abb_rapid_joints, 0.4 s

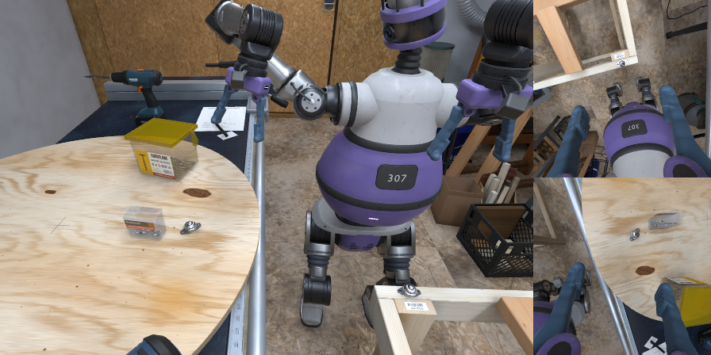R joints 26 133 0 123 -59 90 -131, 299 -442 269, 14 -26 -96, -45 -88 17, 100. L joints 131 4 -100 71 -49 98 -114, 445 -18 295, 0 0 -100, 0 -100 0, 100. Torso joints 197. Camera 923 -345 557, -83 -4 -56, -5 100 -1
T_ROB_R: MoveAbsJ [25.8,132.6,-0.2,122.9,-58.8,90.1,-131.0], vmax, fine, tool0;
T_ROB_R: g_MoveTo 100.0;
T_ROB_L: MoveAbsJ [131.2,4.0,-100.3,70.6,-49.0,97.6,-114.2], vmax, fine, tool0;
T_ROB_L: g_MoveTo 100.0;
Set_torso [196.7];

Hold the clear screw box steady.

T_ROB_R: MoveAbsJ [20.2,132.5,-3.4,124.8,-72.7,85.0,-114.0], vmax, fine, tool0;
T_ROB_L: MoveAbsJ [131.2,3.9,-100.3,70.5,-49.0,97.7,-114.3], vmax, fine, tool0;
